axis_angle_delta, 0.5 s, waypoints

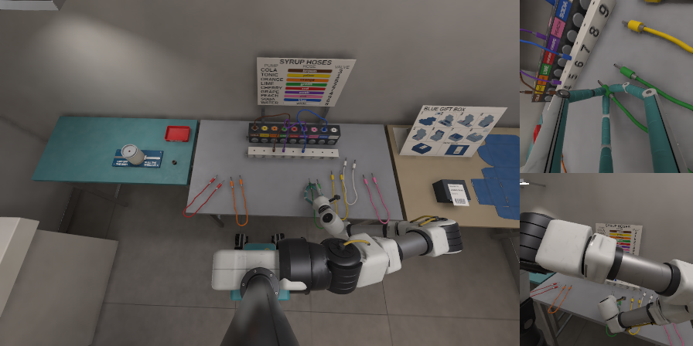R 408 -281 38, 77 11 -63, -63 -2 -78, 8, tips 0 -7 198, 13 5 199, -9 4 199. Base. Head 0 68. Camera 29 -11 1169, 37 1 -93, 0 -100 -1

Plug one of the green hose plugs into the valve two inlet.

position: 6.2 2.8 4.2; rotation: 0.78 0.33 -0.53 36.3; gripper: 0.0; thumb: 0.0 1.0 -0.3; index: -2.1 -1.0 -0.9; middle: 1.9 -1.0 -0.9
base: 0.0 0.0 0.0
